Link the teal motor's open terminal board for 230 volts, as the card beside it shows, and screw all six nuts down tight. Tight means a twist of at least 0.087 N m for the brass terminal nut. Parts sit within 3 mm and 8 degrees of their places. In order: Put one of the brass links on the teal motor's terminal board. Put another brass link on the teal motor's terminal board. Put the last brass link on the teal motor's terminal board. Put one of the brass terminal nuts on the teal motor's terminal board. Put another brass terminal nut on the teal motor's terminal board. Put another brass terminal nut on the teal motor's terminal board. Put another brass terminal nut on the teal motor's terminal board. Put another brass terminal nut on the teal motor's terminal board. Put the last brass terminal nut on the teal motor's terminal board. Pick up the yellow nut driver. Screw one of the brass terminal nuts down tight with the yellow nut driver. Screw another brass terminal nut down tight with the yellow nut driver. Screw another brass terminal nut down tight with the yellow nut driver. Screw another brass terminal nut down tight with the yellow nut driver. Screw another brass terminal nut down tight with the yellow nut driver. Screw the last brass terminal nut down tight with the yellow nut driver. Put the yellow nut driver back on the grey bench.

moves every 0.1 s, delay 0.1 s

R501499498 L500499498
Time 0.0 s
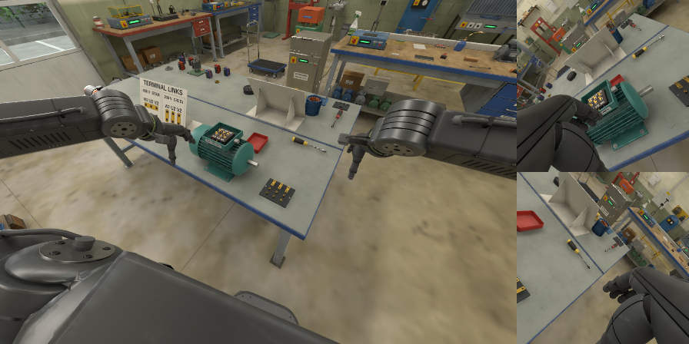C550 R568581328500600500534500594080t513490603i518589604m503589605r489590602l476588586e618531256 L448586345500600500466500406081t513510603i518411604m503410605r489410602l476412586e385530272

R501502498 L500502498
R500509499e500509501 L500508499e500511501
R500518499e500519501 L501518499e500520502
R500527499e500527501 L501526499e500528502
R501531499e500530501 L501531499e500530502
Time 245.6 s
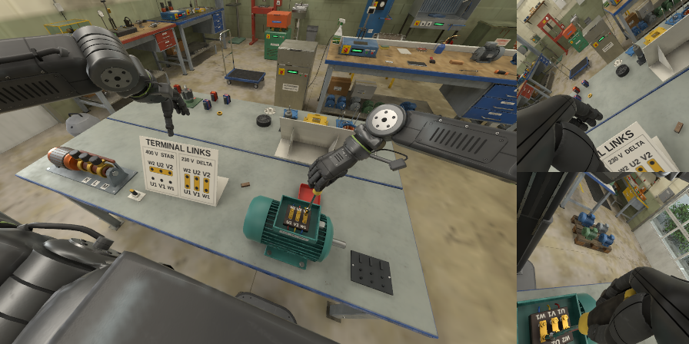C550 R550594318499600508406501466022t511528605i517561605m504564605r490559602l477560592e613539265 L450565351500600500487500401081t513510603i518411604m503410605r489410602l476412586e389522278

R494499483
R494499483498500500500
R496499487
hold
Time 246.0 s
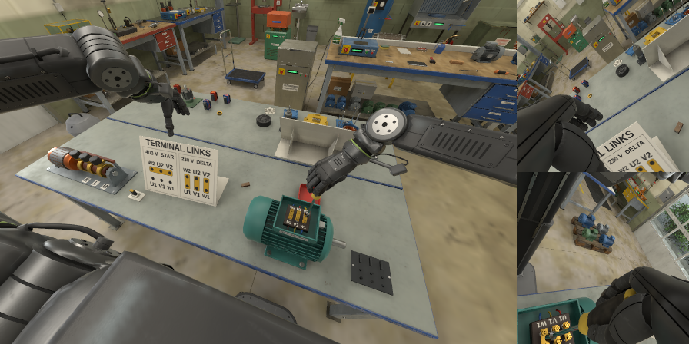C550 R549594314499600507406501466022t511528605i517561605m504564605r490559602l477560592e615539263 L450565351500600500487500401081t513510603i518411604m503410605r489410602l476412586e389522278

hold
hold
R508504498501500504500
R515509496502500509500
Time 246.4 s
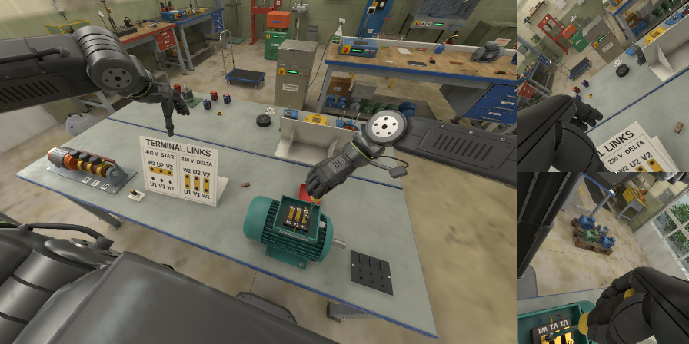C550 R548594312499600506406501466022t511528605i517561605m504564605r490559602l477560592e615539263 L450565351500600500487500401081t513510603i518411604m503410605r489410602l476412586e390522278

R518512495502500510500
R515512496502500508500
R509510497
R503507498500503502500
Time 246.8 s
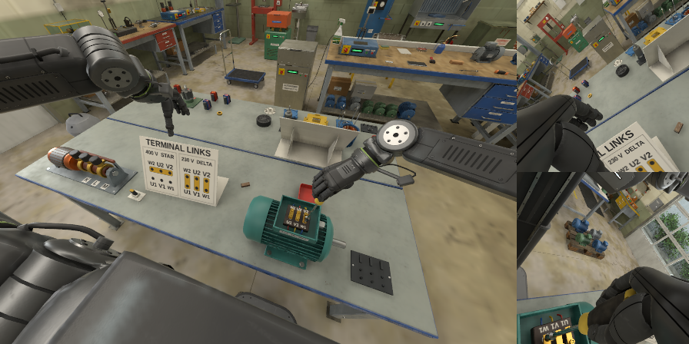C550 R552597311490599507406493465022t511528605i517561605m504564605r490559602l477560592e619544258 L450565351500600500487500401081t513510603i518411604m503410605r489410602l476412586e390522278

R498503498498519501500e507497489
R495502497496534501500t505526489
R496501497496532501500
R498501497498519501500
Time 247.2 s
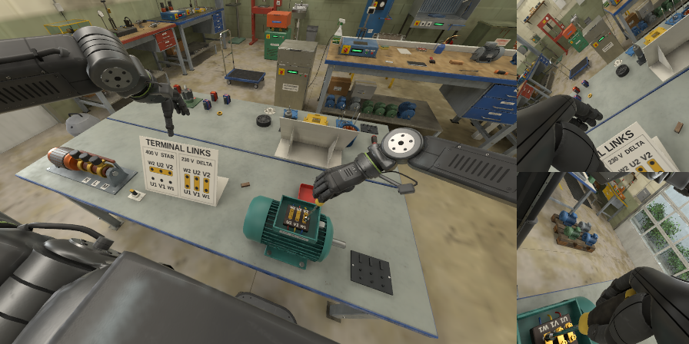C550 R553599311488599508403490476022t511528605i517561605m504564604r490559602l477560592e621544255 L450565351500600500487500401081t513510603i518411604m503410605r489410602l476412586e390522278

hold
hold
hold
R498502498497520500500e504489491
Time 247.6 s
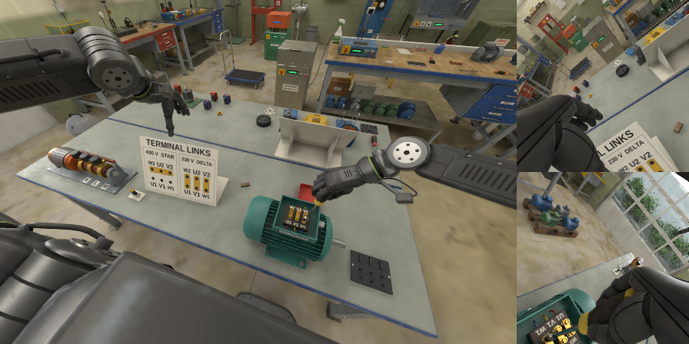C550 R552599311489599508401489499022t512528605i517561605m504564604r490559602l477560592e623543253 L450565352500600500487500401081t513510603i518411604m503410605r489410602l476412586e389522278

R497502497496536500500
R498501496496534501500
R499499497498519501500
hold
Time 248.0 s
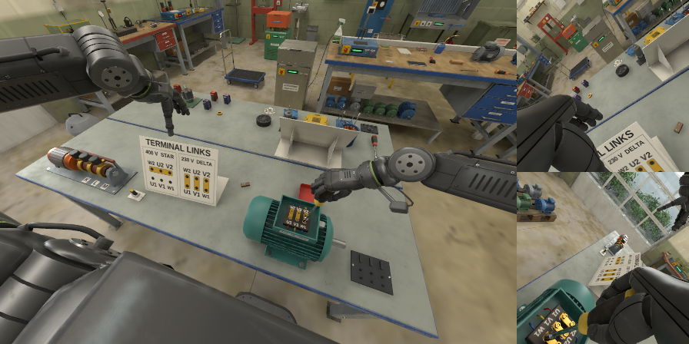C550 R552600311492599507405490528022t511528605i517561605m504564604r490559602l477560592e624538249 L450565351500600500487500401081t513510603i518411604m503410605r489410602l476412586e390522278

R500499499
hold
hold
hold
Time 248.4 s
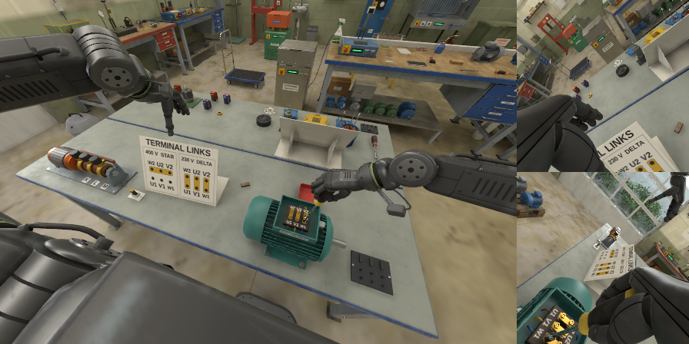C550 R551599311492599507406490533022t510528605i517561605m504565605r490559602l477560592e624537248 L450565351500600500487500401081t513510603i518411604m503410605r489410602l476412586e390522278

hold
R500499498t507526488
R500499498
hold
hold
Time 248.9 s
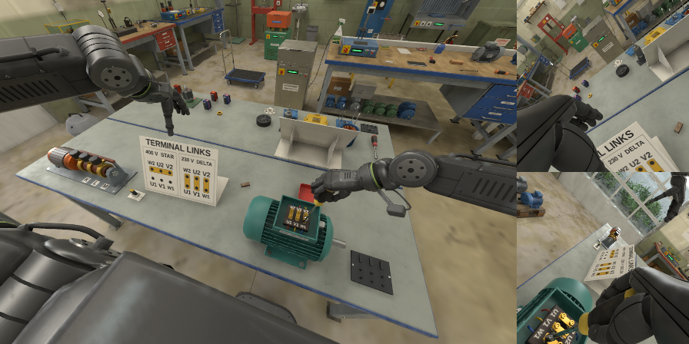C550 R551599310492599507406490533022t510528605i517561605m504565605r490559602l477560592e624537248 L450565351500600500487500401081t513510603i518411604m503410605r489410602l476412586e390522278

R495498498499513498500
R491498499497525495500e484457511
R487498498496534493500e477449516
R486498498496537493500e480468517
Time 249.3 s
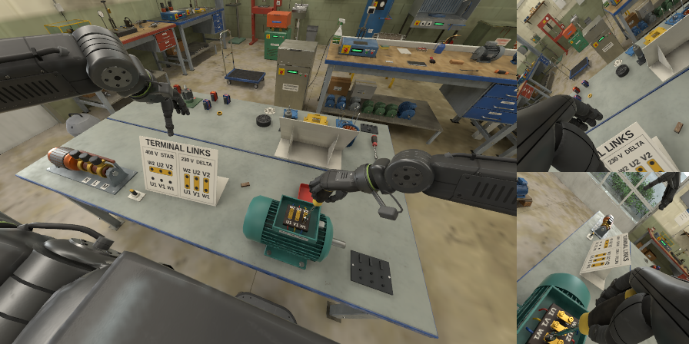C550 R549600311497600506413494549022t510528604i517560605m504565605r490559602l477560592e622532249 L450565351500600500487500401081t513510603i518411604m503410605r489410602l476412586e389522278

R486498499497538493500t509526489e487493517
R491498501499531496500e492504514
R496498502501519498500e496505509
Rt512527488i499485495m499490497
